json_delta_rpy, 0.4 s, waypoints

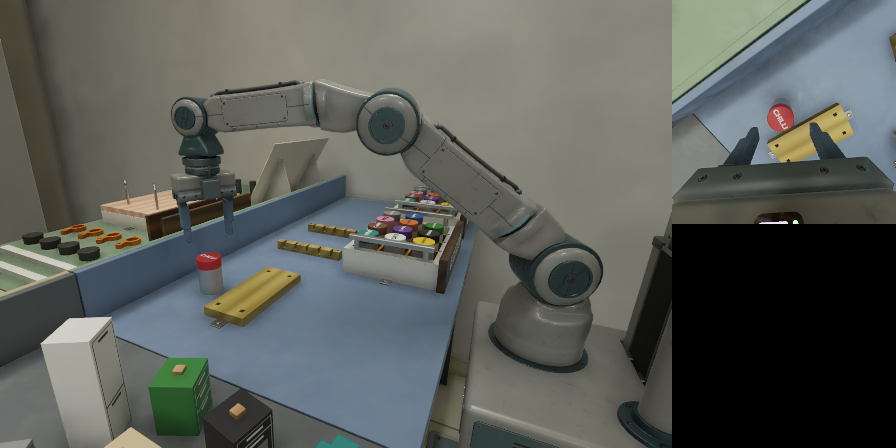R 690 160 130, 0 0 -100, -47 -88 0, 72. Base. Camera 181 673 363, 38 -87 -30, -91 -41 2

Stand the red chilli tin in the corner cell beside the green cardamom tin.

{"arm": {"position": {"x": 3.9, "y": 4.8, "z": -63.0}, "rotation": {"roll": 0.5, "pitch": -0.3, "yaw": -0.6}}, "base": {"forward": -0.1, "left": 0.0, "turn_left": 0.0}}
